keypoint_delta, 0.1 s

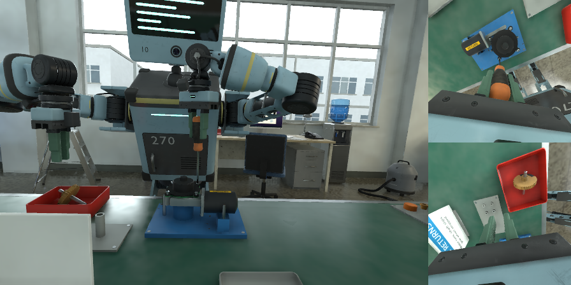R -388 131 542, 0 100 -1, -3 1 100, 19. L -44 71 628, 1 100 1, -80 0 60, 29. Base. Camera 318, 1 15 99, 100 -4 0

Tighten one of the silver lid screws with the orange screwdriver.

R500500500 L502494500517499474478499523 B500500500
